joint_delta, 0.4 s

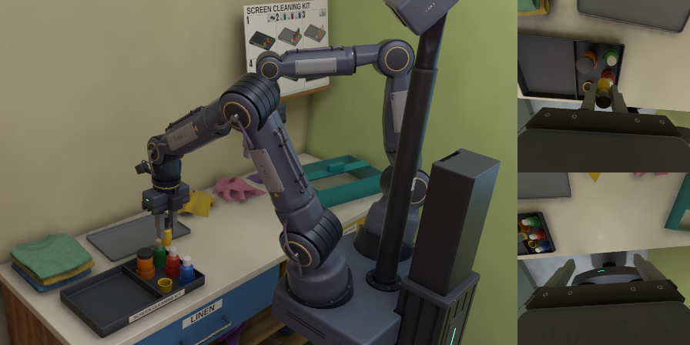R joints -52 27 -10 85 -10 83 45, 376 28 292, 0 0 -100, 0 -100 0, 110. L joints 8 16 -4 106 -23 55 1, 411 327 131, 0 0 -100, 1 -100 0, 25. Torso joints 501. Base. Camera -549 1070 854, 61 -68 -41, -72 -69 7

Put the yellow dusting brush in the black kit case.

L542453480543502483440494 B500500500
